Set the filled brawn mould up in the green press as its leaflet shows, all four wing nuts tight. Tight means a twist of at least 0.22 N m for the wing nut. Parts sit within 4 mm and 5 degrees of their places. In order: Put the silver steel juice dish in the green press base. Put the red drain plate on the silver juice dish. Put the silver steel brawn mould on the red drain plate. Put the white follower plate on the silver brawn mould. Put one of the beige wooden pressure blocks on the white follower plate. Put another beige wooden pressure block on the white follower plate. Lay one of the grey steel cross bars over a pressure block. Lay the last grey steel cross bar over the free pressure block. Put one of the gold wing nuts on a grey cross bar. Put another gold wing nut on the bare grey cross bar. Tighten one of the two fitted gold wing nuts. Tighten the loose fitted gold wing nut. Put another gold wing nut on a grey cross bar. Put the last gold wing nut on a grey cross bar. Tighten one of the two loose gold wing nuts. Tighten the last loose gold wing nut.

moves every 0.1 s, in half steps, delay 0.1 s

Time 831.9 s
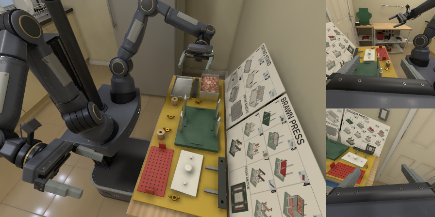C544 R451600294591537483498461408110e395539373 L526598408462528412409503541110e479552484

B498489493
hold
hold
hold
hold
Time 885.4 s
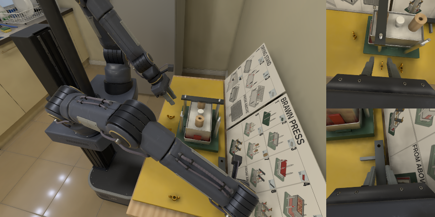C544 R548659317513581557598500478025e478575315 L505638400553584489478501402034e432522421

L476574493503500520500
L485554497501500514500
L490532500500500508500
hold
L498500500
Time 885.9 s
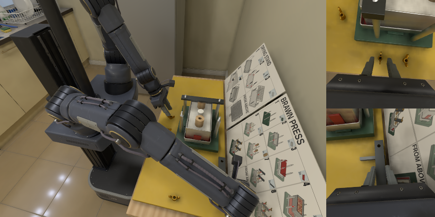C544 R548659317513581557598500478025e478575315 L501653399541591491479500402034e443529410

hold
hold
hold
Re489508478
Re480512466
Re480514466
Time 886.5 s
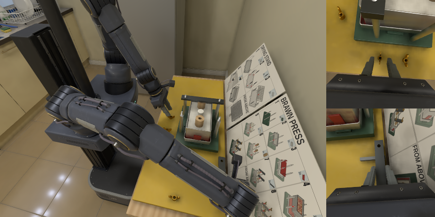C544 R548659317513581557598500478025e477575313 L501653398541591491479500402034e444529410

R498498500e481516470
Re481518472
Re483522473
Re481526472
Re482526473
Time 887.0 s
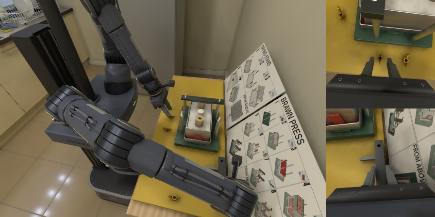C544 R548659317513581557598500478025e472579305 L501653398541591491479500402034e444529410

Re484526477
Re485528479
Re487532480
Re486532483
Re488536484
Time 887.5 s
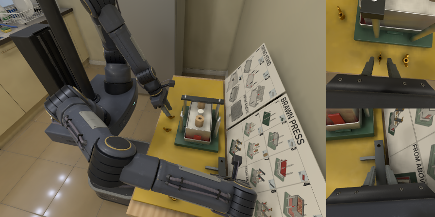C544 R548659317513581557598500478025e467587298 L501653398541591491479500402034e444529410

Re489532488
hold
hold
hold
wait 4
Le497504495
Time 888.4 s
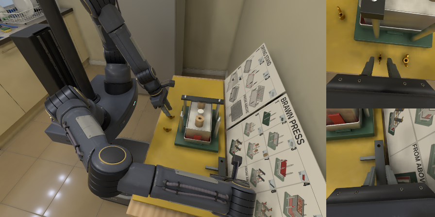C544 R548659317513581557598500478025e465592295 L501653398541591491479500402034e444529410

Le494504493
Le491506490
Le487508489
R499494502500502500500 L499498502500500500500e482508486
R499478502500506500500 L497486503500500498500e479498499
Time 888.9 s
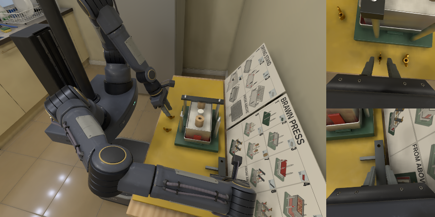C544 R548659317513581557598500478025e465592295 L501653398541591491478500402034e442530408

R499460504500510500500 L492478508499500496500e497480530
R498450509500516498500 L491478514500500490500e559460579
R497452515500524500500 L499474513498500482500e586462595
R496454519500528500500e465460481 L510470508494502475500
R492454528502530500500 L512476518494502473500
